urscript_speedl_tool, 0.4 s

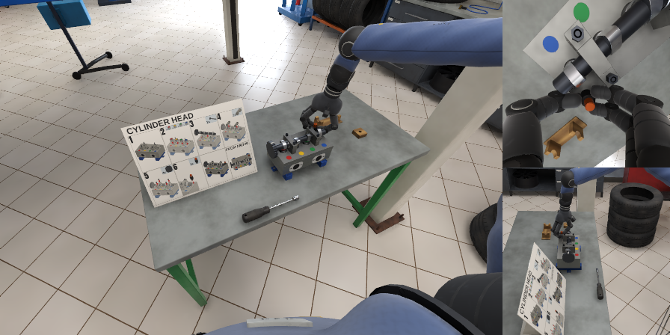R 267 614 747, -13 99 7, -93 -14 33, 11, tips 0 -18 155, 15 15 158, -15 14 158. Base. Head -12 49. Camera 1542, 0 76 66, 100 0 0

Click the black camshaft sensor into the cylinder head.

speedl(in_tool([-0.002, 0.002, -0.014, 0.00, 0.00, 0.00]), a=5)
rq_move(255)
set_thumb([0.000, 0.000, 0.000])
set_index([0.000, 0.000, 0.000])
set_middle([0.000, 0.000, 0.000])
set_base([0.000, 0.000, 0.000])
set_head([0.00, 0.00])
